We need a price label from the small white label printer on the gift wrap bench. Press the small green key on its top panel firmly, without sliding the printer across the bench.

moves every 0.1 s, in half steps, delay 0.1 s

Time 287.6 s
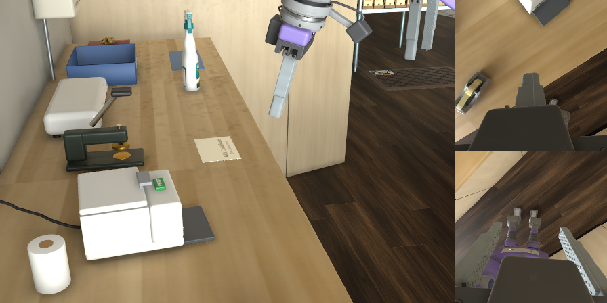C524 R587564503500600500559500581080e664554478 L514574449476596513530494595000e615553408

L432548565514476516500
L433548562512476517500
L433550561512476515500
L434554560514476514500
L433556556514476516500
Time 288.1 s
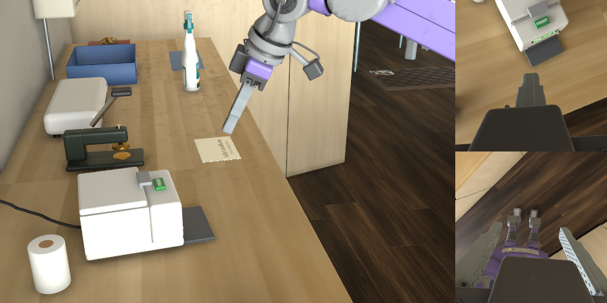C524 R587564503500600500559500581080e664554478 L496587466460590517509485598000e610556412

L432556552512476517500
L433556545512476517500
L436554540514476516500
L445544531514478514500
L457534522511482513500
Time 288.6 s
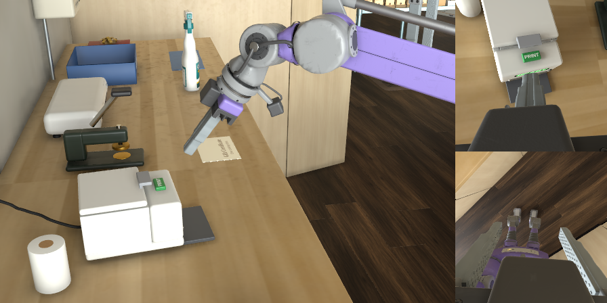C524 R587564503500600500559500581080e664554478 L478602478443580517490473596000e604562418

L475520513507488508500
L491508505
hold
L499500498
hold
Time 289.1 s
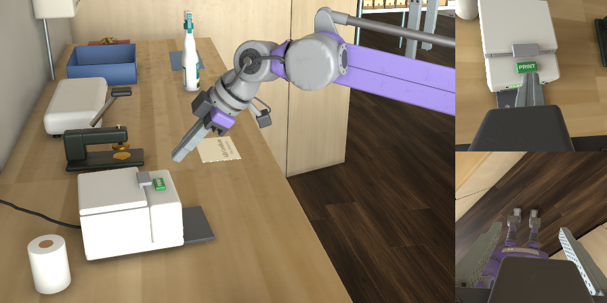C524 R587564503500600500559500581080e664554478 L473606481438577516485468594000e602565420

hold
L472518510
L449538517
L450550516
L467548510
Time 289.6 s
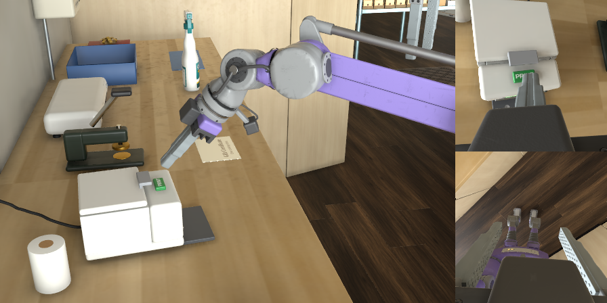C524 R587564503500600500559500581080e664554478 L466611483438577516484469594000e596571423

L487536505
L498526501
L500522500
L500518500
L500514500
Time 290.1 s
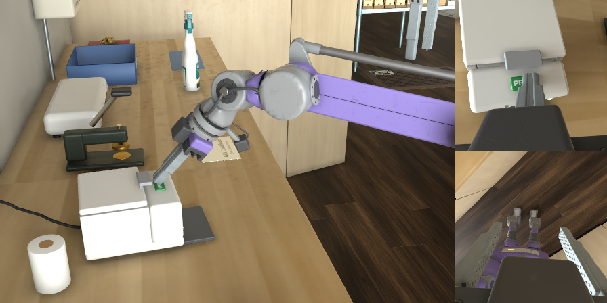C524 R587564503500600500559500581080e664554478 L463619484438576516485468594000e593575424

L500514500
hold
hold
L500484500
L504454499499498498540
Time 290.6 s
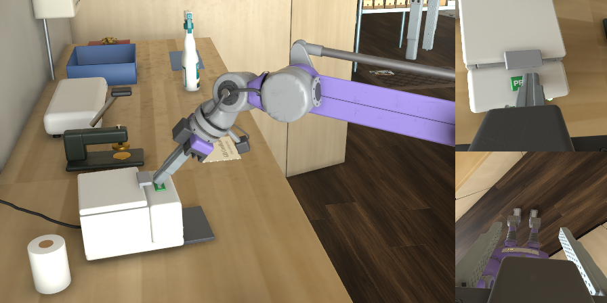C524 R587564503500600500559500581080e664554478 L463619484437576516485468594000e594574424

L522432490499500498540
L544426480499500498540
L562428471500500500540
L571434466500500500540
L572444465500500500540
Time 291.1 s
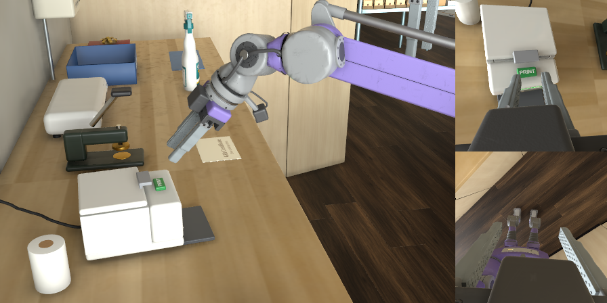C524 R587564503500600500559500581080e664554478 L473601479438577516485468594035e600566421

L571452466500500500538
L560464472
L546474479
L524488489
hold
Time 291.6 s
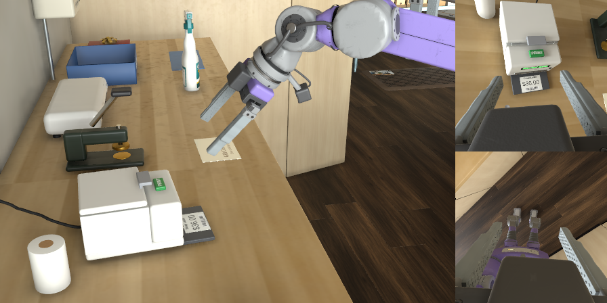C524 R587564503500600500559500581080e664554478 L489591472438576516485468594080e617553412

hold
hold
hold
hold
L500500500
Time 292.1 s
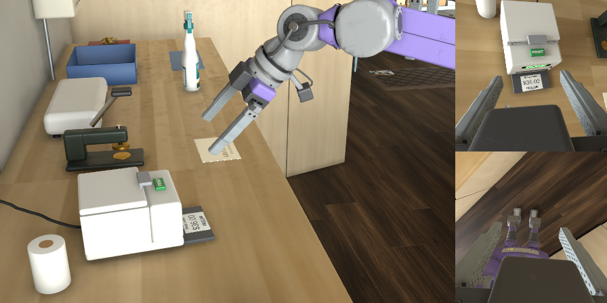C524 R587564503500600500559500581080e664554478 L489591471438577516484468594080e618552412

hold
hold
hold
hold
hold
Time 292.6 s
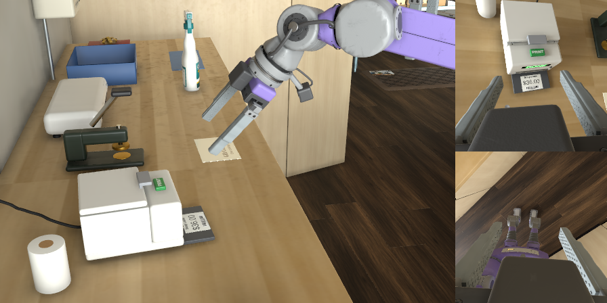C524 R587564503500600500559500581080e664554478 L489591471438577515484468594080e618552412

done
